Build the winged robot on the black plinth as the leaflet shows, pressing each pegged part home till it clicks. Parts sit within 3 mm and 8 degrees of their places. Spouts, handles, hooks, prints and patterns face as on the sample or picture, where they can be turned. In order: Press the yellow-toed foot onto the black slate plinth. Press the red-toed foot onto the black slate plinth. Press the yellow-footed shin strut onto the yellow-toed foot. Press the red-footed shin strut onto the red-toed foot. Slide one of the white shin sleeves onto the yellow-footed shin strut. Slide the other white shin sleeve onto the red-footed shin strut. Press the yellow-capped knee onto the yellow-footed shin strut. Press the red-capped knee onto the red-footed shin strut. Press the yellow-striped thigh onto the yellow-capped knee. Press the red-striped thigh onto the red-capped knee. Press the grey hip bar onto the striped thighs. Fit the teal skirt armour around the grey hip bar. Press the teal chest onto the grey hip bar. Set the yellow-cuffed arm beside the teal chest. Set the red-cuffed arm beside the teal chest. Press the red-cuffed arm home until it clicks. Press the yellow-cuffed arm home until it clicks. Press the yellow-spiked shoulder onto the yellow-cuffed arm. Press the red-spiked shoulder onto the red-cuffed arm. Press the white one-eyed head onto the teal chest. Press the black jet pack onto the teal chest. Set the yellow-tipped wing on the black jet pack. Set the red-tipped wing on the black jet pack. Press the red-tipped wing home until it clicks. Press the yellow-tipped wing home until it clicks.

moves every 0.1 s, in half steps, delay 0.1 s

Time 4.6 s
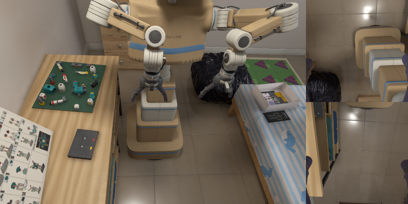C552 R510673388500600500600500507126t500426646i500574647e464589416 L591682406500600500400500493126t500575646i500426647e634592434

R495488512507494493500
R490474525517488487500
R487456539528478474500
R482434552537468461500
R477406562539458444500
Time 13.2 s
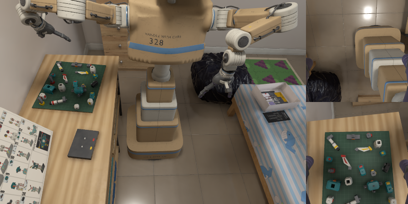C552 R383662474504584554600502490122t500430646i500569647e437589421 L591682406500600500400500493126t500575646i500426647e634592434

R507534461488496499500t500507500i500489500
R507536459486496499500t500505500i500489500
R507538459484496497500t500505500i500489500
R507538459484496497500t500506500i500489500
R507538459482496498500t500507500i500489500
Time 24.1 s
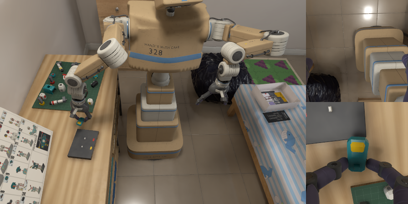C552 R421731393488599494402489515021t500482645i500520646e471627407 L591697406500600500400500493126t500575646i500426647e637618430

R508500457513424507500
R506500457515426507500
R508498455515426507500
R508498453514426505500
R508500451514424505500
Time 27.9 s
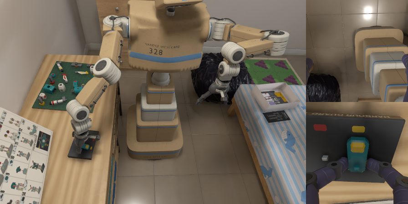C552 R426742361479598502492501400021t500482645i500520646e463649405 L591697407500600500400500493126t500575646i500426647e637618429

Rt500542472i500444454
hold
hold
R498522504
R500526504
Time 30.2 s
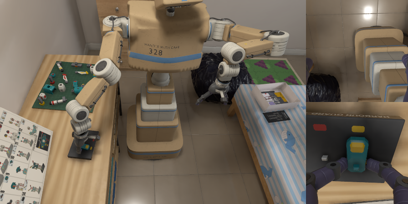C552 R426742361479598502492501400021t500481644i500519645e463649405 L591696406500600500400500493126t500575646i500426647e637618430

Rt500499500i500501500
Rt500497500i500502500
Rt500495500i500503499
Rt500491501i500506500
Rt500493501i500507500
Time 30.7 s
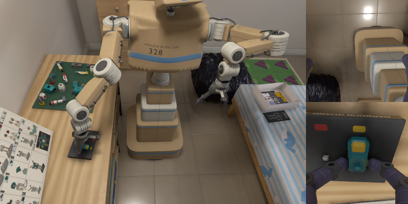C552 R426742361479598502492501400029t500478645i500524646e463649405 L591696406500600500400500493126t500575646i500426647e637618430

Ri500507500
Ri500506500
Ri500505500
hold
hold
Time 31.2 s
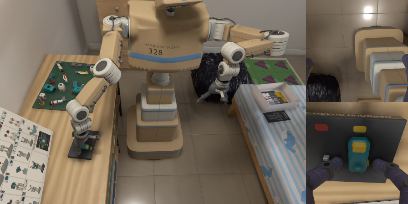C552 R426742361479598502492501400043t500471645i500531646e463649405 L591696406500600500400500493126t500575646i500426647e637618430

R502480504500500496500i500501501
R504468504499500492500t500504501i500497501
R502472504499500492500
R500484504499500494500t500504500i500495500
R500490504499500494500t500506500i500494500
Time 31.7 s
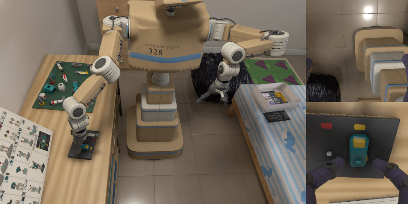C552 R427738361484599502492501400039t500474646i500530647e463646405 L591696406500600500400500493126t500575646i500426647e637618430

R500490504499500492500i500494500
R500492504499500492500t500505500i500494500
R500492504497500494500t500505500i500494500
R500492504497500494500t500505500i500494500
R500490504499500494500t500505500i500494500
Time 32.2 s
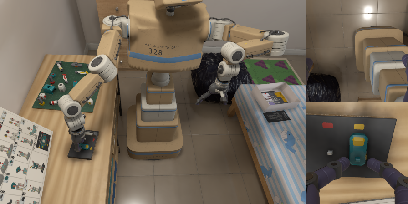C552 R427736361489599501492500400022t500482646i500522647e460644405 L591696406500600500400500493126t500575646i500426647e637618430

R500492504499500492500t500505500i500494500
R498492504499500492500t500505500i500494500
R498492504499500494500t500505500i500494500
R500490504499500494500t500505500i500494500
R500490504499500494500t500505500i500494500
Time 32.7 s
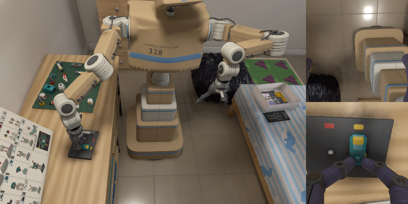C552 R427735361496600501492500400006t500490646i500513647e456643405 L591696406500600500400500493126t500575646i500426647e637618430

R498490504499500494500t500505500i500494500
Ri500494500
R499496506500500496500t500506497i500491496
R500498504t500520489i500471483
R500500504t500515492i500478488
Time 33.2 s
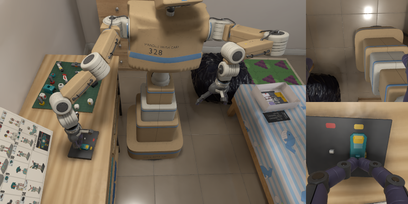C552 R426734361500600500492500400000t500495646i500507647e452642405 L591697406500600500400500493126t500575646i500426647e637618430

R500502504t500508496i500488494
R503502506t500502499i500495498
R503500506t500501499i500496498
hold
R500498504
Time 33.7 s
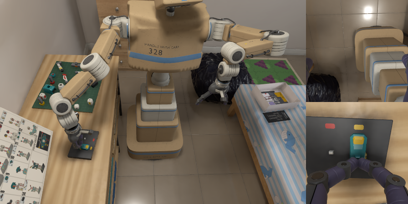C552 R426735361500600500492500400000t500494646i500507647e452643405 L591697406500600500400500493126t500575646i500426647e637618430

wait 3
Ri500496498
R502496504
hold
R504496506
Rt500502498
hold
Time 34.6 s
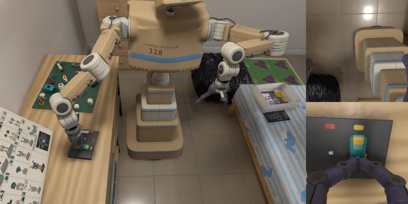C552 R426735361500600500492500400000t500494646i500507647e452643405 L591697406500600500400500493126t500575646i500426647e637618430

R500496504
R500500504t500502499
R501504506
R501506506
R503508506
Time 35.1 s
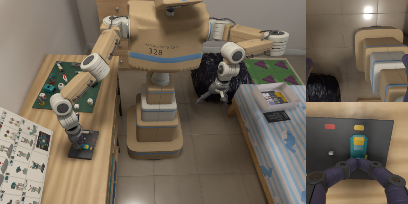C552 R426736361500600500492500400000t500494645i500507646e452644405 L591697406500600500400500493126t500575646i500426647e637618430

R502508504e494504503
R502508504t500503499
R501510506i500497499
R501514506t500506498i500493498
R501516508
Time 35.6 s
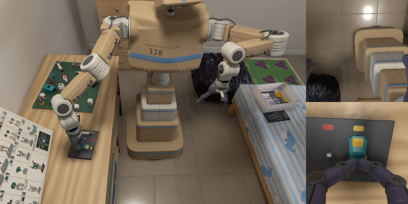C552 R426737361500600500492500400000t500494645i500506645e451644405 L591696406500600500400500493126t500575646i500426647e637618430

R501520508
R501522508i500493498e492528505
R501522508t500506498i500492498
Rt500505498i500493498
Rt500506499i500492498
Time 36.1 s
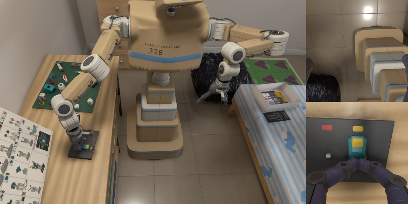C552 R427738361500600500492500400000t500495644i500506645e451646405 L591697407500600500400500493126t500575646i500426647e637618429

hold
hold
R499524506
R499528506
R499530506
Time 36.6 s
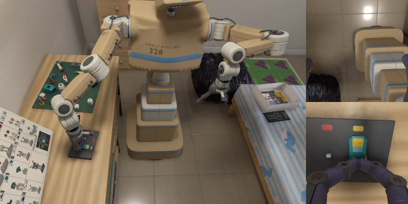C552 R427738361500600500493500400000t500496645i500507645e450646405 L591697407500600500400500493126t500575646i500426647e637618429

hold
hold
R499518506
R499506506
R499494506t500501500i500495499
R501486506t500493501i500503500
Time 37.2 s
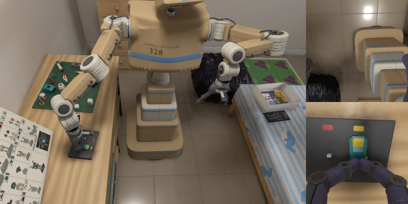C552 R426738361500600500492500400000t500497645i500507645e450646405 L591697406500600500400500493126t500575646i500426647e637618429

R501486506t500488501i500508501
R501488506t500489501i500508501
hold
Ri500503500
R501496508
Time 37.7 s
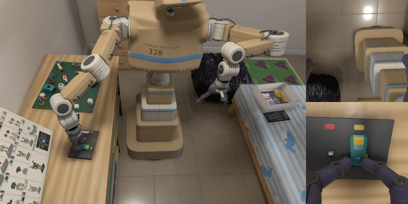C552 R426736361500600500492500400014t500484646i500514647e452644405 L591696406500600500400500493126t500575646i500426647e637618430

R492490529500506500500
R484482552500512502500t500495500i500506500
R476480576502520502500t500488500i500512500
R472484595504526502500e534482499
R468488601506532501500e520484500
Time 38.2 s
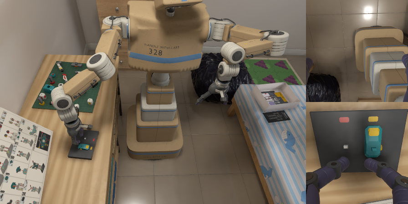C552 R423733371499600501484501401025t500478647i500520647e459641405 L591696406500600500400500493126t500575646i500426647e637618430

R467490603508534503500
R466490601508536503500
R467490603508538503500
R466490601506538503500
R465490605506540505500
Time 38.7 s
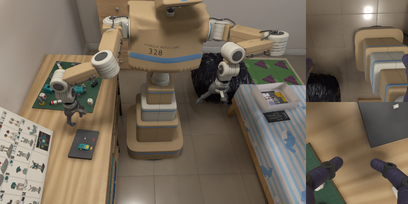C552 R415731397498600506455504411039t500471646i500527647e463639405 L591696406500600500400500493126t500575646i500426647e637618430

R465490603508540505500e474496498
R466490599508540505500
R466490601506540505500
R467490603507540507500
R468490599507538507500
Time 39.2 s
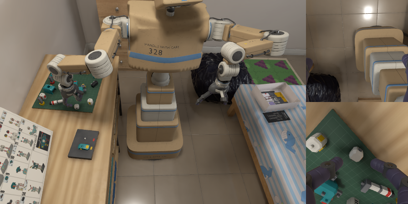C552 R405729424497599512425505434039t500471646i500528647e455639405 L591697406500600500400500493126t500575646i500426647e637618429

R467490603507538507500
R466490601504534506500
R466490599505532508500
R468494597505528508500e433504520
R470500593504524506500e430510524
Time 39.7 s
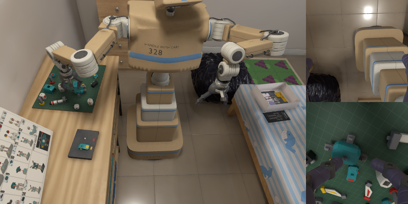C552 R396727450495598517408502461039t500471646i500528647e439641408 L591696406500600500400500493126t500575646i500426647e637618430

R478510572502518504500
R486518549502510502500
R494512525
R499504508500500502500
R502498502
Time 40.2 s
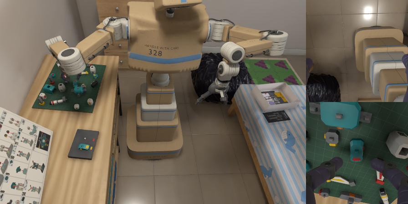C552 R391730466495598520403500474039t500471646i500528647e426645413 L590696406500600500400500493126t500575646i500426647e637618430

hold
R502500502
R501518506
R499538512
R499552514500498500500
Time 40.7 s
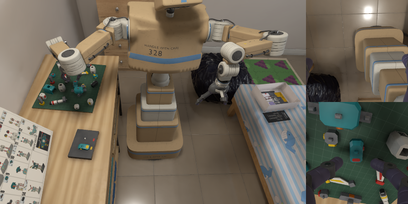C552 R391731466494598520403500474039t500471646i500528647e425646413 L591696406500600500400500493126t500575646i500426647e637618430

R499552514
R499542512
R501528508
R503514506
hold
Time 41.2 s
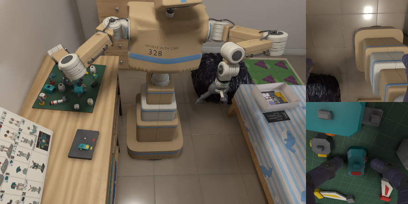C552 R390744469494598520404500473039t500471646i500528647e423655416 L590696406500600500400500493126t500575646i500426647e637618430

hold
Rt500507500i500494500
Rt500513500i500488500
Rt500513500i500488500
Rt500503499i500492500
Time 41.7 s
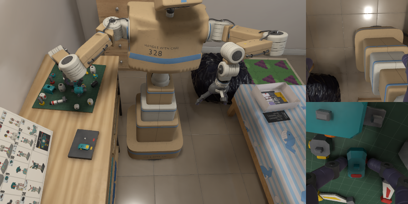C552 R390744469494598520404500473026t500479647i500522647e423656416 L590696406500600500400500493126t500575646i500426647e637618430

Rt500517492i500475489
Rt500533481i500454470
R500498502t500544469i500444451
Rt500543470i500445453
Rt500544470i500445453
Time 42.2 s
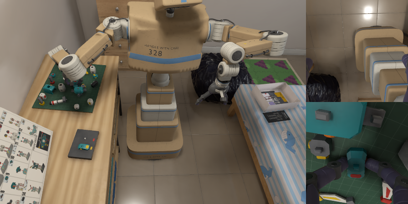C552 R390744469494598520404500473021t500481646i500519646e423656416 L590696406500600500400500493126t500575646i500426647e637618430

Rt500543471i500444453
hold
hold
hold
R502498500
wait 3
R500470502
R502440498
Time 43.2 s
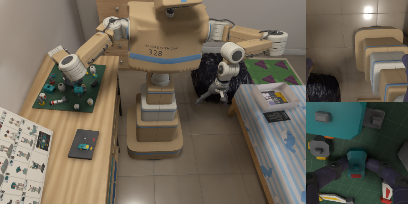C552 R390745469494598520404500473021t500481645i500519646e423656416 L591696406500600500400500493126t500575646i500426647e637618430

R509418485498508500500
R515412467496518500500
R525430442496532500500
R533458421494542501500
R538484408494550501500
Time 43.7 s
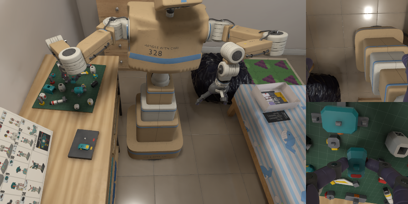C552 R393727462496598519401499485021t500481645i500519646e429642412 L591696406500600500400500493126t500575646i500426647e637618430

R538498406494554501500
R538504404492558501500
R538506406492562501500e547474490
R538506406494564499500e536474495
R538506404496566498500e532474497
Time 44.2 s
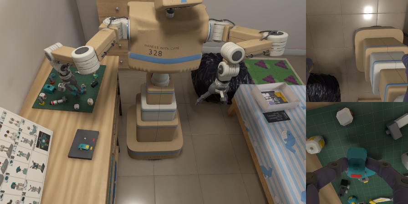C552 R403726437503599513406498534021t500481645i500519646e444635407 L591697406500600500400500493126t500575646i500426647e637618430

R536506407496566498500
R536506407496566496500
R538504408498564496500
R538506406500564496500
R536506407499562494500
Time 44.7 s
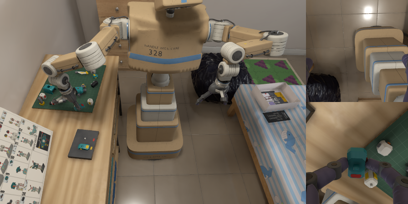C552 R412729411511599507441501581021t500481645i500519646e450630407 L591696406500600500400500493126t500575646i500426647e637618430

R538504404499560494500
R538506406499558494500
R537508411501552494500
R533512415501546494500
R530518423501538494500e484538495
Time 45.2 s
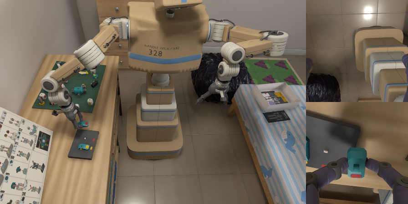C552 R422731386518598501489501599021t500481645i500519646e447629407 L591697406500600500400500493126t500575646i500426647e637618430

R520528452500522496500e491552493
R512534475498510498500e495552492
R503522494498504500500
hold
R500498504
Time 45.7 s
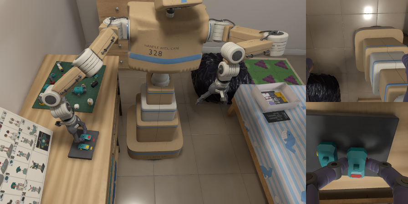C552 R427738373521598498507500600021t500481645i500519646e445639406 L591696406500600500400500493126t500575646i500426647e637618430

hold
hold
R502500504
R504502504
R504504504
R502506504
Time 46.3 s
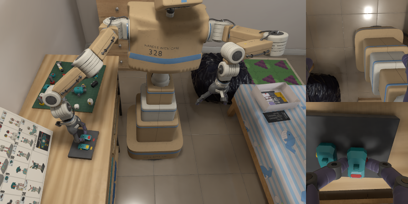C552 R427739373521598498508501600021t500481645i500519646e445639406 L591697406500600500400500493126t500575646i500426647e637618430

R500508502e496518500
R500508502i500444452e500524500
hold
hold
hold
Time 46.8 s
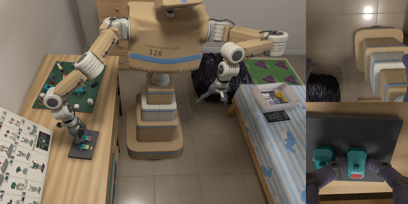C552 R427741373521598498508501600021t500481645i500519646e446643406 L591697406500600500400500493126t500575646i500426647e637618430

R500502502
R500506502
R500508504
R500512504
R500516504
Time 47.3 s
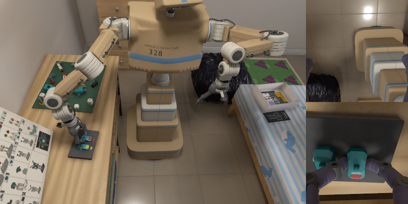C552 R427742373521598497508501600021t500482645i500520646e445643406 L591696407500600500400500493126t500575646i500426647e637618430

R500520504t500542473
Rt500542471i500444453
hold
hold
R501512506
R501506506
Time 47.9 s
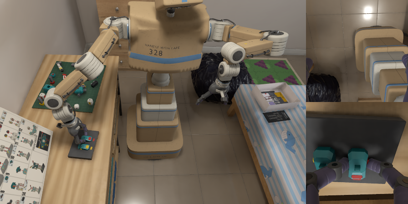C552 R427742373521598497508501600021t500483644i500521646e445644406 L591697406500600500400500493126t500575646i500426647e637618430

R501500506
R501496506t500533481i500452469
R501496506t500512495i500481493
Rt500499500i500501500
R500496504t500497500i500503500
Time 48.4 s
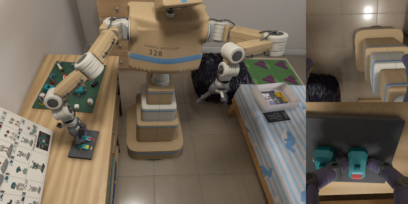C552 R427742373521598498508501600022t500482645i500521646e445643406 L591697406500600500400500493126t500575646i500426647e637618430

Rt500497500i500503500
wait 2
Rt500498500
Rt500497501i500501500
hold
Rt500498501
R500492504
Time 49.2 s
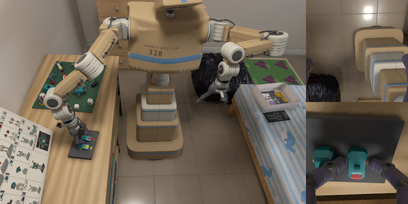C552 R427742373521598498508501600033t500475646i500525646e445643406 L591696406500600500400500493126t500575646i500426647e637618430

R489472511500504500500t500499500
R476452520502510502500t500504500i500495500
R451450536506522503500
R432462554508536503500t500504500
R419474563508546505500t500509497i500487496
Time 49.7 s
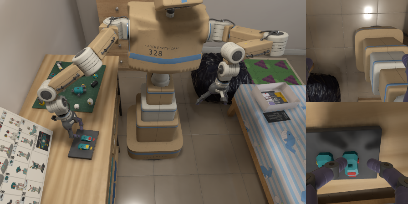C552 R419734378519598498519498598026t500478646i500522646e444638407 L591697406500600500400500493126t500575646i500426647e637618430

R417480565510550505500t500501500i500499500
R417484565510554505500
R417484565511558507500
R419484563509558507500
R419484565509560507500
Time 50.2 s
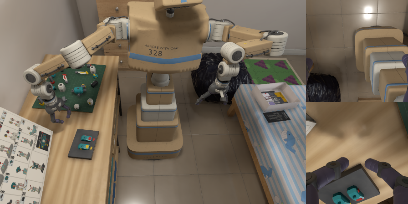C552 R397729395513599498564493577022t500480646i500519646e433633411 L590696406500600500400500493126t500575646i500426647e637618430

R417484565509562507500
R417484565509562507500
R419484563505560508500
R419484563505558508500
R417484565505556508500
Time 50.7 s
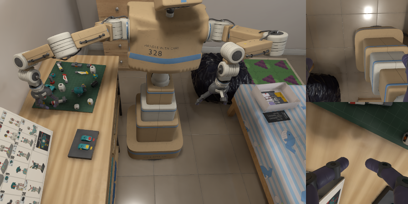C552 R374726412507600499595494530023t500480646i500520646e419629419 L590696406500600500400500493126t500575646i500426647e637618430

R419486565503552508500
R423488563503546508500
R427492558503540506500
R444506545500528504500
R464518529498514504500
